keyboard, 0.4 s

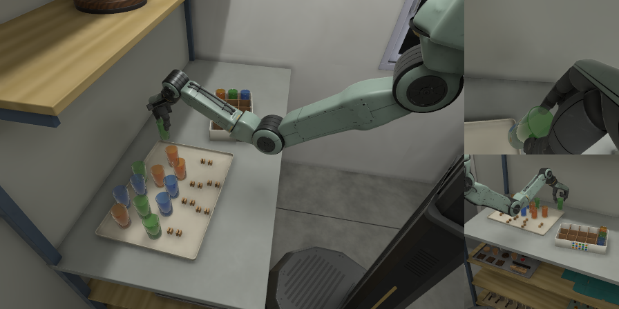R -269 686 891, -2 100 2, -62 -3 79, 25, tips 20 25 149, 20 85 150, 8 53 81, -13 49 72. Base. Camera 817, 1 69 72, 100 -1 0

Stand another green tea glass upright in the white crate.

> d59 r31 w68 x14 middle 0 1 -4 ring 0 1 -3
